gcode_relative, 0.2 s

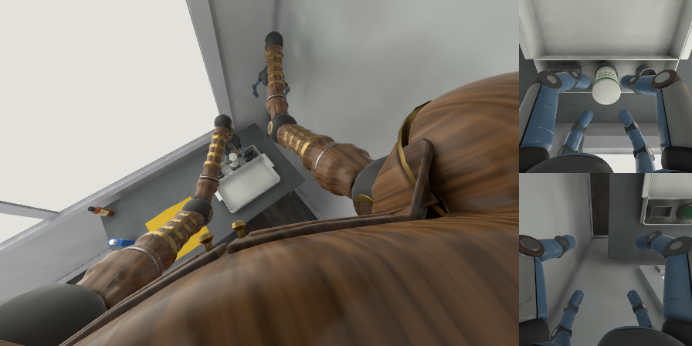R 836 -373 352, 0 0 -100, 50 86 0, 134, tips 0 -77 179, 77 0 179, 0 77 179, -77 0 179. L 655 -59 170, 0 0 -100, -86 51 0, 77, tips 0 48 179, 48 0 179, 0 -48 179, -49 0 179. Base. Camera 96 -24 1087, 38 -15 -91, -36 -93 0

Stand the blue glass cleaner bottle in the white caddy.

T1 G91 G1 X-0.1 Y-0.3 Z0.0 A0.0 B0.0 C0.0 S134.7
T2 G91 G1 X0.0 Y0.0 Z0.0 A0.0 B0.0 C0.0 S77.1
